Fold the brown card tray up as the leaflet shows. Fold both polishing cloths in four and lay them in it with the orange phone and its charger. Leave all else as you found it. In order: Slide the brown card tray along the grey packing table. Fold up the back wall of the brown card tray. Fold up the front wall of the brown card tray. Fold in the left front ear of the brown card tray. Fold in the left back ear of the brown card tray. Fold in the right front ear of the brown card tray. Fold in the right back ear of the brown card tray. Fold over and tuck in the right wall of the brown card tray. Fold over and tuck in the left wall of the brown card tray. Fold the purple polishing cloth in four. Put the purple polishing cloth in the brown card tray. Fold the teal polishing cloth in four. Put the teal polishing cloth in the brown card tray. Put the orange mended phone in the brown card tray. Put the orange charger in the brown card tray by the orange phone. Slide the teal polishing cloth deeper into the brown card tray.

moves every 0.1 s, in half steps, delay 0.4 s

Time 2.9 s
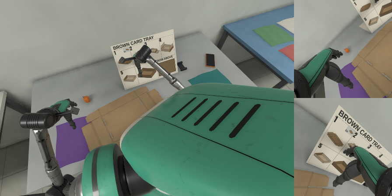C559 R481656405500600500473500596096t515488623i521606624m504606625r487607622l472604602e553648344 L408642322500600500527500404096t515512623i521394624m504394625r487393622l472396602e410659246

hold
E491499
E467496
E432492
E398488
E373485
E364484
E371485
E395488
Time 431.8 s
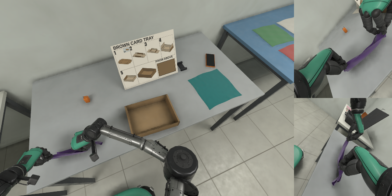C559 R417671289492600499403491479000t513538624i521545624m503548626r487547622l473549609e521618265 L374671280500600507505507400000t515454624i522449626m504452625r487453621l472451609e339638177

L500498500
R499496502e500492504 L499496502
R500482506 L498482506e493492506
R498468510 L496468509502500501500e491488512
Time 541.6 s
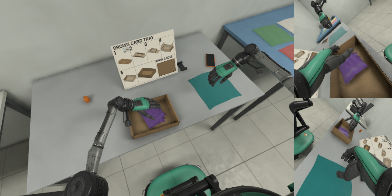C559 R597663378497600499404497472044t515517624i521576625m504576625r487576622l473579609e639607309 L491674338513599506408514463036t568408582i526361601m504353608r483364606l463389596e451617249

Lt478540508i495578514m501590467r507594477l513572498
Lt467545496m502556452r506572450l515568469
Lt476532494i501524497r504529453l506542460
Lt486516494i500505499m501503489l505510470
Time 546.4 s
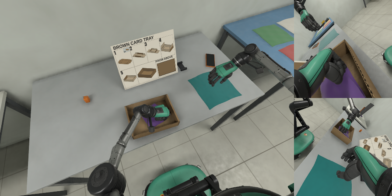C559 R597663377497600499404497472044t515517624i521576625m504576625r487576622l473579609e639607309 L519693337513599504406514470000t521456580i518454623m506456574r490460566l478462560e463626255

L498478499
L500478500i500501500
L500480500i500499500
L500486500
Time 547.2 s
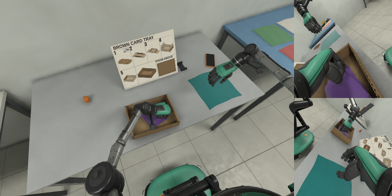C559 R597663378497600499404497472044t515517624i521576625m504576625r487576622l473579609e639607309 L519687337513599504406514470000t521456580i518454624m506456574r490460566l478462560e462624255

L495470502e487482501
L488442504e477470499
L483426504e475464499
L480428503
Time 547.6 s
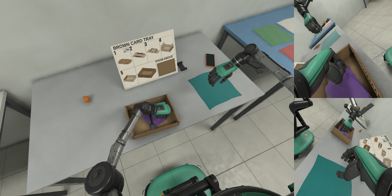C559 R597663377497600499404497472044t515517624i521576625m504576625r487576622l473579609e639607309 L519687337513599504406514470000t521456580i518453624m506456574r490460566l478462560e462624255

L460444497500496500500
L437462490500490500500
L415470482500486500500
L405468480500486500500
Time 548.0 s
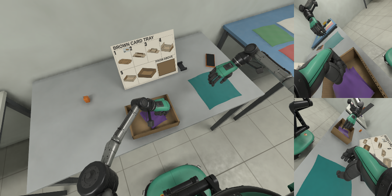C559 R597663378497600499404497472044t515517624i521576625m504576625r487576622l473579609e639607309 L516672338513599505406514470000t521456580i518452624m506456574r490460566l478462560e457617255

L409470481498486499500e459478456
L424474485498488499500e468480466
L454484491e482488480
hold
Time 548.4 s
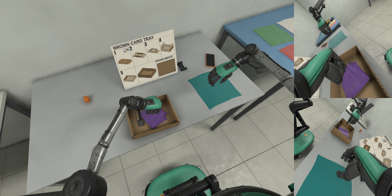C559 R597663378497600499404497472044t515517624i521576625m504576625r487576622l473579609e639607309 L501667335513599506409514462000t521456580i518452624m506456574r490460566l478462560e448614247

L497498501500500500500
L502500501
Li499499500
Lt499499508i499491502m500500504r500500501
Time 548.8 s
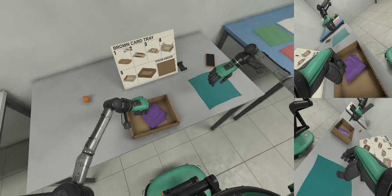C559 R597663377497600499404497472044t515517624i521576625m504576625r487576622l473579609e639607308 L490663333513599506411514457000t521456580i518452624m506456574r490460566l478462560e444612242

Lt498508529i499473504m499499520r500502513l500501505
Lt495532543i499454503m498478542r498489539l500499527
Lt495551534i502449498m498445545r497453554l496475546
Lt497546515i505464495m499446529r496436541l493441539
Lt499529500i502482496m500464509r499451517l493440517
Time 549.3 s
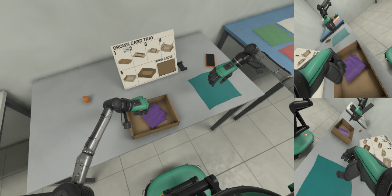C559 R597663377497600499404497472044t515517624i521576625m504576625r487576622l473579609e639607309 L490663333513599507411514457000t520456590i517446626m506457581r490461569l478462561e444612242

Li502494498m500482500r501475500l498463498
Lr501489498l501487495
Ll501492496
hold
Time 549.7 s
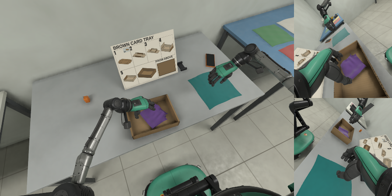C559 R597663378497600499404497472044t515517624i521576625m504576625r487576622l473579609e639607309 L490663333513599506411514457092t516507624i520398625m504403626r487404624l471412609e444612242

hold
hold
hold
hold
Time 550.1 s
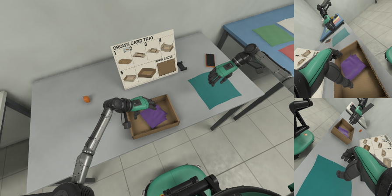C559 R597663378497600499404497472044t515517624i521576625m504576625r487576622l473579609e639607309 L490663333513599507411514457096t516512623i521394624m504394626r487393622l472397603e444612242

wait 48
L523510511503504510500t499496501i500503501m500501500r500501500l500501501
L549524523507508520500t499490502i500509502m500506500r500507500l500504502
L572534535511512528500i500509501m500512500r500512500l500506503
L580536538514512531500m500510500l500506503
L576534536512512530500t500497500i501503500m500504500r500504500e545492556
L564532529511510526500t500498500i500501500m500499500r500501500l500501501
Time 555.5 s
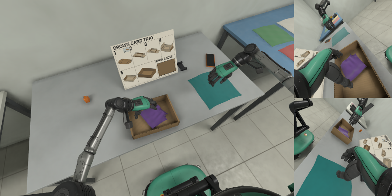C559 R597663377497600499404497472044t515517624i521576625m504576625r487576622l473579609e639607308 L495666335507599508409509460096t515508624i520398625m504396625r488396622l472398604e446612245

L538534517t501491501i500505501m500501500l500501500
L517540505t500501500i500501500m500501500
L504548500502500501500t500494501i500504501m500503500
L503554499t500504499i500498499m500501500
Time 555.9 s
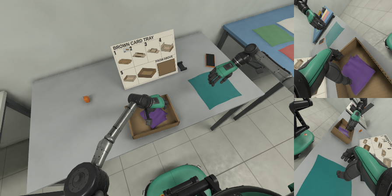C559 R597663378497600499404497472044t515517624i521576625m504576625r487576622l473579609e639607309 L509673343487598516406493468082t515501625i521405626m504404626r488405622l472403606e455611256

L504550501t500496500i500501500m500501500
L502542501t500490500i500505500m500503500
L502524501t500503499i500499500m500499500
L501510498m500499500
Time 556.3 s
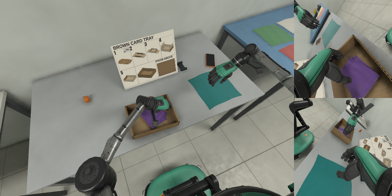C559 R597663377497600499404497472044t515517624i521576625m504576625r487576622l473579609e639607309 L511682344485597517406492468075t515497626i521408626m504406625r488405622l473408608e459615258

hold
hold
L500504500
L499510502
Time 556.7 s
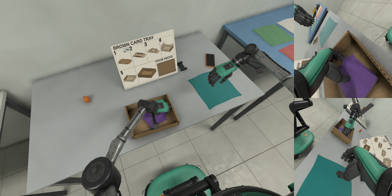C559 R597663378497600499404497472044t515517624i521576625m504576625r487576622l473579609e639607308 L511688344485597518406492468075t515497625i521407626m504406626r488405622l473408608e461618258

L500514500
L502514501
L502514501
L502512501
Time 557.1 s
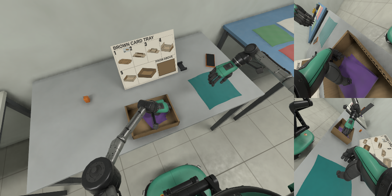C559 R597663377497600499404497472044t515517624i521576625m504576625r487576622l473579609e639607308 L511689344485597518406492468080t515501624i521406626m504406625r488405622l473408608e461619258

L501510496
L500508494
L502508490i501498500
L503508488e494494498
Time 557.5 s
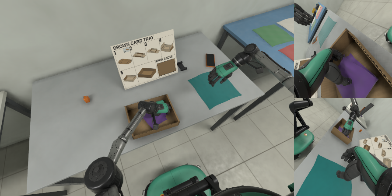C559 R597663377497600499404497472044t515517624i521576625m504576625r487576622l473579609e639607309 L512691344486597518406492468079t515501624i521407626m504406625r488405622l473408608e462620258

L504508484i503498500
L505506483
L505506483
L504506484i503500500
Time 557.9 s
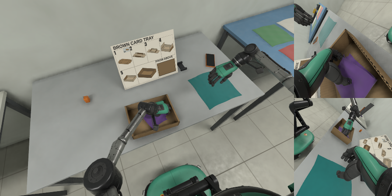C559 R597663378497600499404497472044t515517624i521576625m504576625r487576622l473579609e639607309 L512692343486597518406493468080t515501624i519406626m504406625r488405622l473408608e461620257

L503508486i503501500
L503508488
Li503502500
L500506494
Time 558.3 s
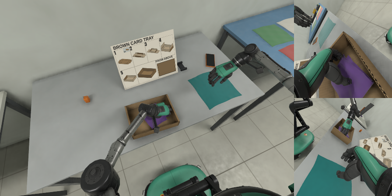C559 R597663377497600499404497472044t515517624i521576625m504576625r487576622l473579609e639607309 L513692341486597519406493468081t515501624i520404625m504406625r488405622l473408608e459619256

hold
Li503502501
Li503502501
L497498497i503503501
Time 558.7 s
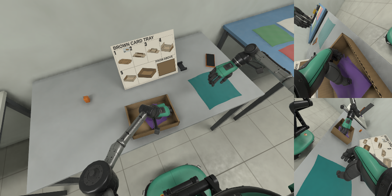C559 R597663377497600499404497472044t515517624i521576625m504576625r487576622l473579609e639607309 L513692340486597518406493467081t515501624i521405625m504406625r488405622l473408608e459619255

L497488497
L496480499
L495476502498500499500t500496500i499503500m500503500r500502500l500504501
L484484509495492496500t500494500i497504500m500505500r500508500l500505501
L473492515491484490500t500494500i497504500r500504500
L464498520488476487500t500494500i498504500m500505500r500504500
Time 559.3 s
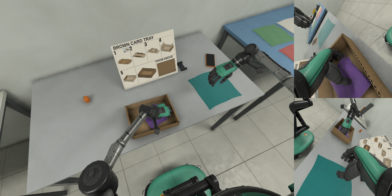C559 R597663378497600499404497472044t515517624i521576625m504576625r487576622l473579609e639607308 L513690339486597518406492468079t515501624i524407626m504406625r488405622l473408608e458618255

L462498521487474484500i500504500m500505500r500504500
L462498520489474485500t500497501i500500499m500501500r500506500l499498499
L467498517490478487500t500490500i500504500m500502500r500506500l499500499
L479498511494486493500t500498500i500501500r500502500l499498499
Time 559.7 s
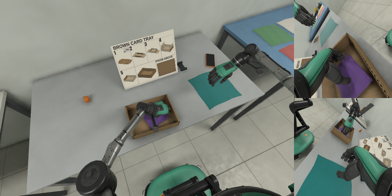C559 R597663377497600499404497472044t515517624i521576625m504576625r487576622l473579609e639607308 L508688342490599511409496459068t515494624i521412626m504411625r488410622l474416611e458618255

Lt500493499i500504500m500503499r500503500l499500498
Lt500505500i500499500m500501500r500498500l499495499
Li500499500
L500500500m500499500r500497500l500495499
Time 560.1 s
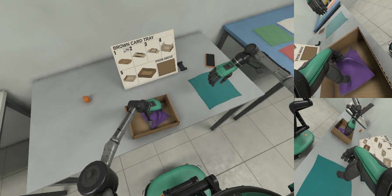C559 R597663377497600499404497472044t515517624i521576625m504576625r487576622l473579609e639607308 L502687345498600504415500447059t515488625i521415625m504414626r488416622l474418611e459619255

Ll500498499
L503500499500502500500l500500499
L509500495502504501500l500501500
L516498493502506501500l499497499
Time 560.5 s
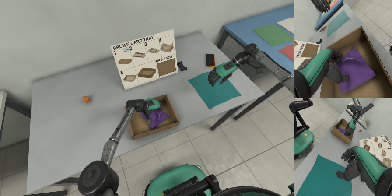C559 R597663378497600499404497472044t515517624i521576625m504576625r487576622l473579609e639607308 L502687345498600503416500446061t515491624i521415625m504415625r488415622l472413610e459619255

L521498491502508501500
L524498488504510501500
L527500487504510501500e496496500
L527498487504510501500
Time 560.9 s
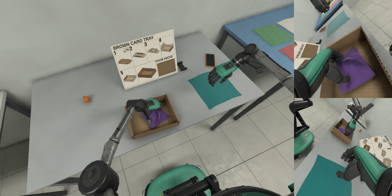C559 R597663378497600499404497472044t515517624i521576625m504576625r487576622l473579609e639607309 L503687345498600504415500447062t515492625i521415625m504415625r488414622l474418611e459619255

L529496488504510501500
L527498487504512501500
L527500487502510501500
L524498488502510501500
